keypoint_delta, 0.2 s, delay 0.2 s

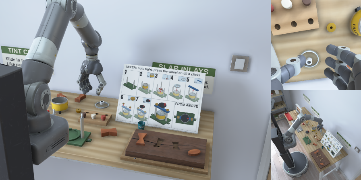R -207 714 1628, -1 100 5, -91 -3 42, 42, tips 0 -34 176, 30 31 178, 0 32 178, -30 32 178. Base. Camera 833, 1 40 92, 100 -3 0

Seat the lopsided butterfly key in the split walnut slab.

R429514589497500510502499497t500500500i500500500m500500500r500501500 B500500500
